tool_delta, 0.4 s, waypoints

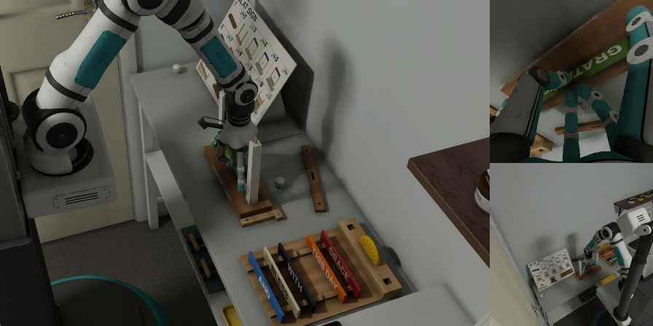R 32 1281 1353, 1 100 -2, 92 0 39, 13, tips 0 -15 146, 93 -30 143, 8 12 146, -9 12 146, -93 -30 143. Base. Camera 1360, 3 69 73, 100 -4 0

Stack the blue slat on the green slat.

R485459472500500500501t500500501i518494488m501500501r500500500l483494488 B500500500
